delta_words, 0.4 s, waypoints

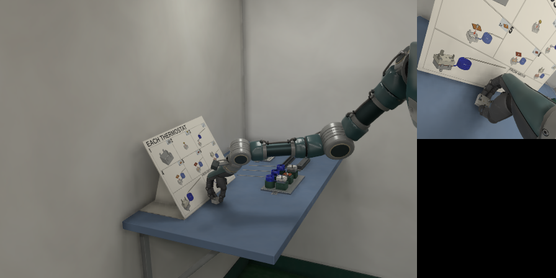R 3 617 1410, -2 100 0, -67 -1 74, 21, tips 15 28 124, 24 64 125, 6 64 125, -10 40 62, -21 39 56. Base. Camera 642, -1 27 96, 100 5 0

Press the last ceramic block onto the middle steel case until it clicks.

R right 54 up 55 away 30 cw 13 close 15t503529488i498485495m499486493r500500496l500501498 B500499500
